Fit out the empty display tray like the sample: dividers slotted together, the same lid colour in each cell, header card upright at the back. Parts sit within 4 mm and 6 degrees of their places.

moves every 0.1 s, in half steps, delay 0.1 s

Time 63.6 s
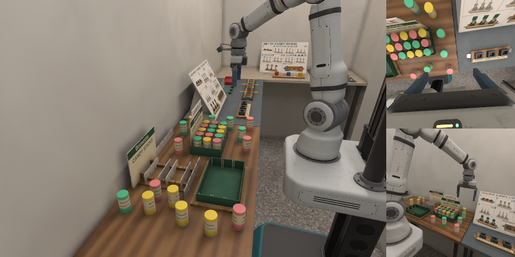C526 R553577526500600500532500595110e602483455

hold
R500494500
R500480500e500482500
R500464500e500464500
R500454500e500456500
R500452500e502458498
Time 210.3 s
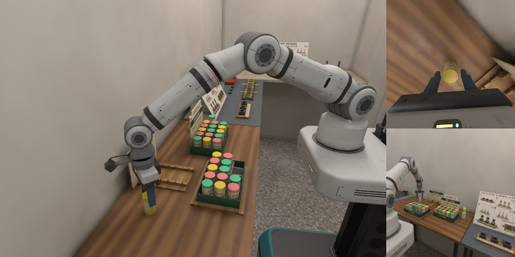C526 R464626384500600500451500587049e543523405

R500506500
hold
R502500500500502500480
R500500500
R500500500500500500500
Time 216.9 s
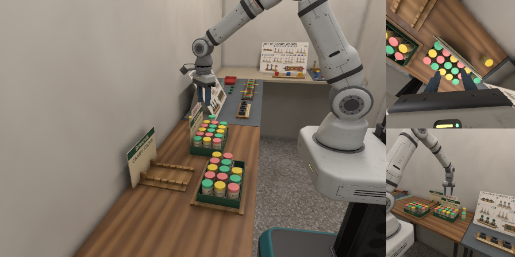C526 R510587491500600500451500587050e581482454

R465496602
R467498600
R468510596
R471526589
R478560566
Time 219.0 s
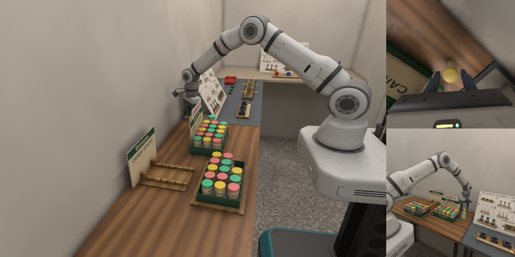C526 R498625527500600500451500587050e560515481

R500506500
hold
hold
R500498500500500500480
R500500500
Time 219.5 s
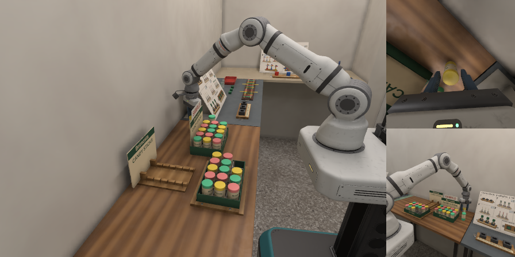C526 R498627527500600500451500587050e560516481

hold
hold
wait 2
R500496500500500500494
R502478500
R502456498
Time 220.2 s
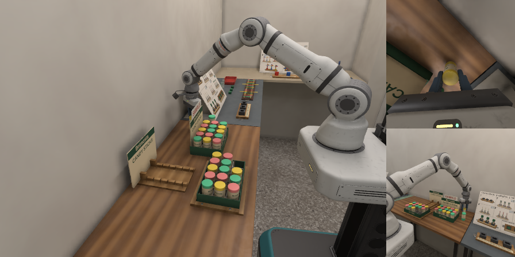C526 R498627527500600500451500587034e560516481

R503430491
R506410485
R509398478
R510394474
R510394474
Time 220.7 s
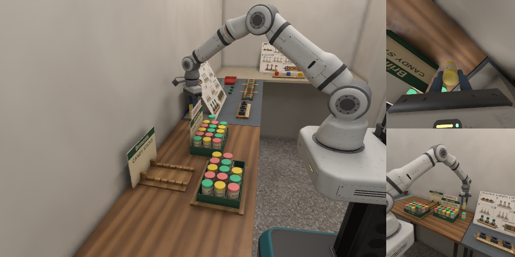C526 R499607524500600500451499587034e566505476

R510392474
R510392474
R512398470
R518424449
R529452425
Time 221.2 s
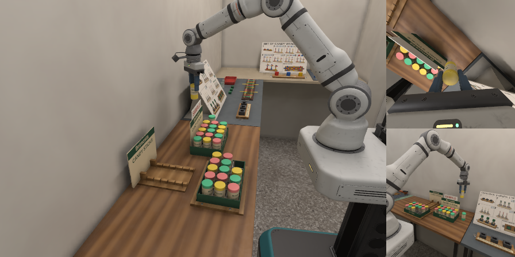C526 R502578516500600500451500587034e575491466

R536478405
R539498399
R539514399
R539524401
R538534403
